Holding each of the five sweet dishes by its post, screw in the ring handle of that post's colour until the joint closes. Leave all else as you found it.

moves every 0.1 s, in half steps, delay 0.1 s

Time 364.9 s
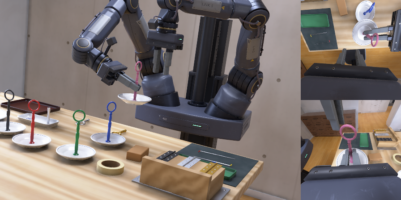C512 R497559578586539468465500406009e475492657 L519549581500600500419500559028e593490611

R433480490499524499500 L534510505
R409490488499530499500e484500512 L518510502
R395496487500536500500e481504509 L507508502
R386498486500540500500e480506510 L503506500
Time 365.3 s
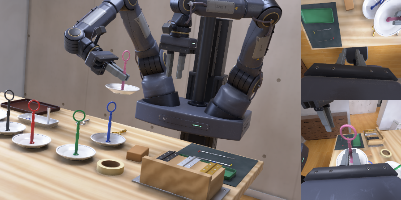C512 R482555576579538453449500414009e471491660 L525551581500600500419500559028e597488612

R382496485499542501500
R390498485499540501500
R409506488499540501500
R427516490500542500500
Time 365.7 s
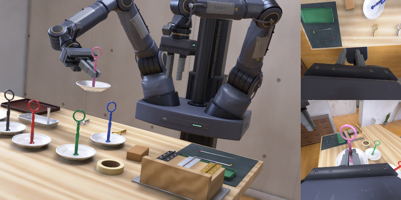C512 R461555573565539435429499429009e468492662 L525551581500600500419500559028e597489612

R449538491499544499500
R468558494499542499500
R483578496500540500500
R490590498500540503500
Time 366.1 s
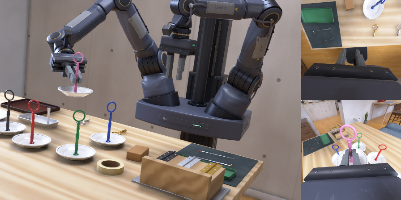C512 R448564570540537416410499457009e466492664 L525551581500600500419500559028e597489612

R494594500499540501500e493520474
R493592501500540500500e493528466
R493584501500540500500e498530462
R493570501500538500500
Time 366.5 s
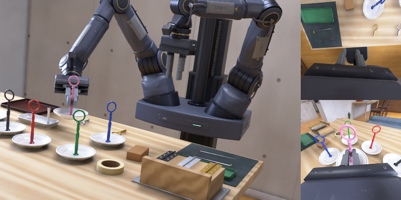C512 R446584570514538408401499484009e465497658 L525551581500600500419500559028e597489612

R494548503500530500500
R496530504500524500500
R499514501500516500500
R500508500
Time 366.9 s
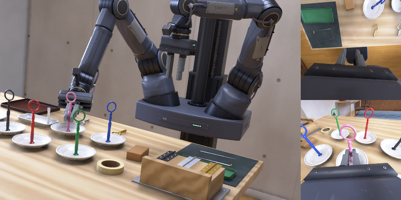C512 R445593570496537407400499504009e466500653 L525551581500600500419500559028e597489612

hold
hold
hold
R501498501500500500500
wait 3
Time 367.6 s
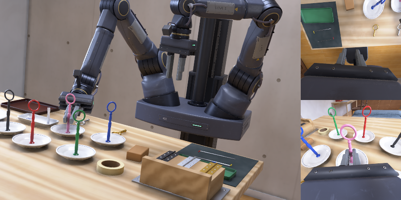C512 R445594570494538408400499506009e466501653 L525551581500600500419500559028e597489612

hold
hold
hold
hold
R501498501500500500523
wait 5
R501496504
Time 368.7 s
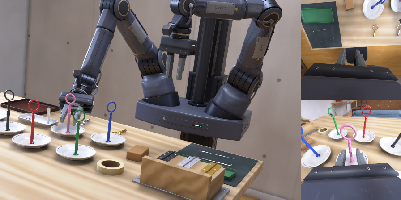C512 R445594570494538408400499506032e466501653 L525551581500600500419500559028e597489612

R502494517
R505486536
R507472558
R508454576500500503528 L501498501500500500532
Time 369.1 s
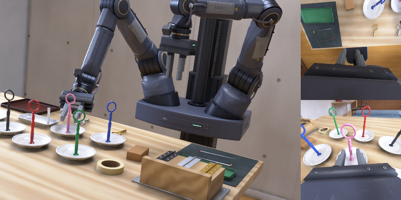C512 R445592575494538408400499506032e466497657 L525551581500600500419500559028e597489612

R507440571
R505428560500500500500
R506422548
R505422541
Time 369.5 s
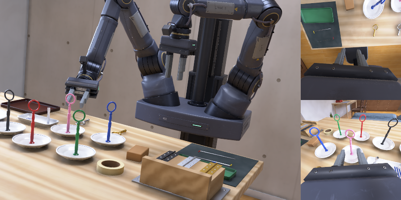C512 R446581587493537408400498507043e468488669 L525551581500600500419500559042e597489612

R505438530
R505460520
R504482510
hold
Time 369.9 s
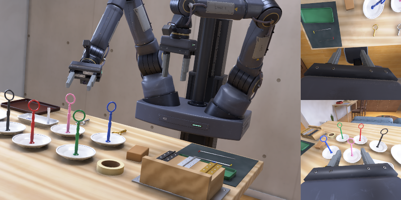C512 R447569594493538408400499507060e473480684 L525551581500600500419500559060e597489612

hold
hold
L503498503
hold
hold
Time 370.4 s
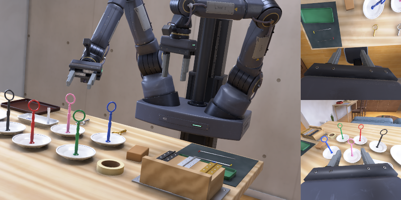C512 R447568594494538408400499506060e473480684 L525551581500600500419500559060e597489612

hold
hold
hold
hold
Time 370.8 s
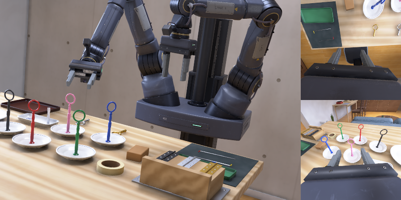C512 R447568594494538408400499506060e473480684 L525551581500600500419500559060e597489612

hold
hold
hold
hold
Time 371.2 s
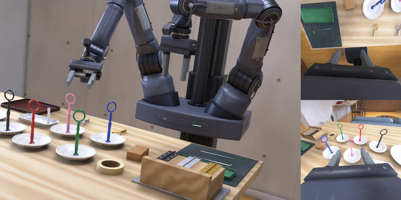C512 R447569594494538408400499506060e473480684 L525551581500600500419500559060e597489612

done
